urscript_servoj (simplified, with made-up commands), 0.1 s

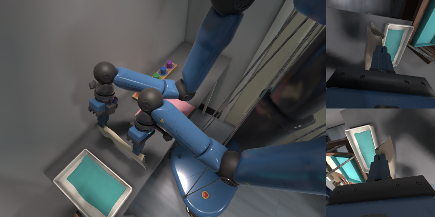R joints 9 8 116 18 -103 -126, 529 -216 186, 36 25 -90, -74 -51 -44, 2. L joints -52 15 106 -30 -115 -17, 422 -60 184, 37 25 -89, 73 51 45, 2. Torso joints 713. Base. Camera 392 158 748, -18 -53 -83, -94 33 -1
right: servoj([0.1542, 0.1371, 2.0162, 0.3212, -1.7977, -2.2012])
right: rq_move(249)
left: servoj([-0.9080, 0.2559, 1.8423, -0.5155, -2.0070, -0.2984])
left: rq_move(249)
set_torso([0.713])
set_base([0.000, 0.000, 0.0000])

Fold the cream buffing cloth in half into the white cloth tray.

right: servoj([0.1515, 0.1411, 2.0092, 0.3203, -1.7936, -2.2000])
right: rq_move(255)
left: servoj([-0.9054, 0.2580, 1.8413, -0.5158, -2.0071, -0.3014])
left: rq_move(246)
